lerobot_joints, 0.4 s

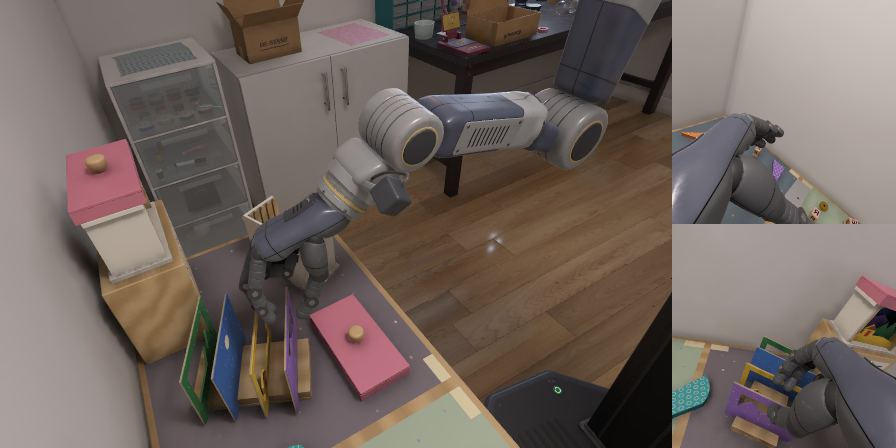R joints 1 17 -12 88 -5 -56 32, 587 -126 135, 23 23 -95, 95 -26 16, 22, tips 15 28 125, 24 65 125, 6 65 125, -10 41 66, -21 39 60. L joints 31 -21 2 129 25 -40 40, 430 323 271, 80 -33 -50, -44 -89 -13, 96, tips 15 12 123, 21 -106 124, 4 -106 125, -13 -107 122, -28 -104 102. Torso joints 739. Base. Camera 611 196 511, -22 -74 -63, -94 34 -8
{"right_j1.pos": 0.8, "right_j2.pos": 16.6, "right_j3.pos": -11.7, "right_j4.pos": 88.0, "right_j5.pos": -5.1, "right_j6.pos": -55.9, "right_j7.pos": 32.3, "right_grip.pos": 23, "right_thumb_x.pos": 15.1, "right_thumb_y.pos": 28.1, "right_thumb_z.pos": 124.5, "right_index_x.pos": 23.7, "right_index_y.pos": 65.0, "right_index_z.pos": 125.3, "right_middle_x.pos": 6.0, "right_middle_y.pos": 65.3, "right_middle_z.pos": 125.4, "right_ring_x.pos": -9.7, "right_ring_y.pos": 40.6, "right_ring_z.pos": 66.4, "right_little_x.pos": -21.2, "right_little_y.pos": 39.1, "right_little_z.pos": 59.6, "left_j1.pos": 31.3, "left_j2.pos": -21.3, "left_j3.pos": 1.9, "left_j4.pos": 129.3, "left_j5.pos": 24.7, "left_j6.pos": -40.0, "left_j7.pos": 40.5, "left_grip.pos": 100, "left_thumb_x.pos": 15.0, "left_thumb_y.pos": 11.9, "left_thumb_z.pos": 123.1, "left_index_x.pos": 21.1, "left_index_y.pos": -105.6, "left_index_z.pos": 124.2, "left_middle_x.pos": 4.0, "left_middle_y.pos": -106.2, "left_middle_z.pos": 125.3, "left_ring_x.pos": -12.6, "left_ring_y.pos": -106.9, "left_ring_z.pos": 121.5, "left_little_x.pos": -28.2, "left_little_y.pos": -104.4, "left_little_z.pos": 102.2, "t1.pos": 738.7, "forward.pos": 0.0, "left.pos": 0.0, "turn_left.pos": 0.0}

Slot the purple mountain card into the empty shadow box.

{"right_j1.pos": 0.8, "right_j2.pos": 15.9, "right_j3.pos": -11.7, "right_j4.pos": 84.7, "right_j5.pos": -5.5, "right_j6.pos": -52.0, "right_j7.pos": 32.8, "right_grip.pos": 7, "right_thumb_x.pos": 15.2, "right_thumb_y.pos": 36.4, "right_thumb_z.pos": 124.6, "right_index_x.pos": 23.7, "right_index_y.pos": 57.3, "right_index_z.pos": 125.4, "right_middle_x.pos": 6.0, "right_middle_y.pos": 57.0, "right_middle_z.pos": 125.5, "right_ring_x.pos": -9.8, "right_ring_y.pos": 40.7, "right_ring_z.pos": 66.5, "right_little_x.pos": -21.5, "right_little_y.pos": 39.1, "right_little_z.pos": 59.1, "left_j1.pos": 31.3, "left_j2.pos": -21.3, "left_j3.pos": 1.9, "left_j4.pos": 129.3, "left_j5.pos": 24.7, "left_j6.pos": -40.1, "left_j7.pos": 40.5, "left_grip.pos": 100, "left_thumb_x.pos": 15.0, "left_thumb_y.pos": 11.9, "left_thumb_z.pos": 123.1, "left_index_x.pos": 21.1, "left_index_y.pos": -105.6, "left_index_z.pos": 124.2, "left_middle_x.pos": 4.0, "left_middle_y.pos": -106.2, "left_middle_z.pos": 125.3, "left_ring_x.pos": -12.6, "left_ring_y.pos": -106.9, "left_ring_z.pos": 121.5, "left_little_x.pos": -28.2, "left_little_y.pos": -104.3, "left_little_z.pos": 102.2, "t1.pos": 738.7, "forward.pos": 0.0, "left.pos": 0.1, "turn_left.pos": 0.0}
